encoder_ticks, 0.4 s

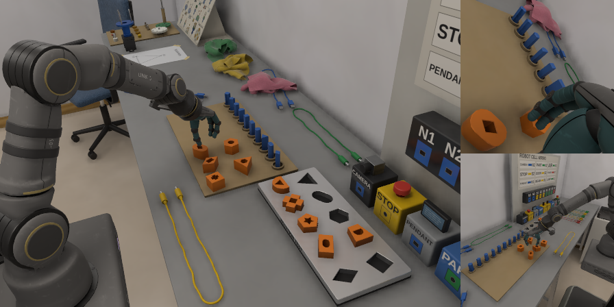R joints -34 20 5 105 -20 19 24, 456 307 82, 0 0 -100, 87 50 0, 40, tips 12 13 104, 20 65 105, 6 65 106. Torso joints 525. Base. Camera 249 -567 635, 25 79 -56, 94 -34 -7
1661,2275,2100,3244,1824,2268,2326,40,12,13,104,20,65,105,6,65,106,525,0,0,2048

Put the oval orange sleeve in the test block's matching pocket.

1604,2294,2087,3217,1796,2281,2373,40,12,12,104,20,65,105,6,65,105,525,0,0,2048
